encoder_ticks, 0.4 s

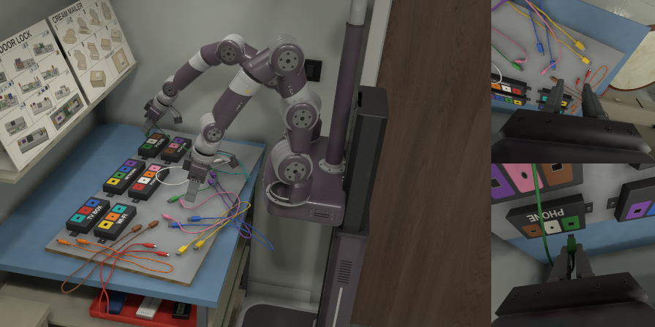R joints 4 46 11 78 -3 15 4, 654 -233 120, 50 -5 -86, 9 100 0, 15. L joints 17 -1 7 140 8 20 -19, 332 262 202, 24 3 -97, -10 99 0, 36. Torso joints 750. Base. Camera -19 1512 1074, 14 -85 -51, -98 -19 6
2093,2571,2170,2940,2014,2213,2094,15,2245,2035,2132,3642,2137,2277,1836,36,750,0,0,2048

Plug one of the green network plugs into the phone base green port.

2089,2586,2202,2950,1965,2139,2142,5,2246,2035,2133,3642,2137,2277,1836,36,750,0,0,2048
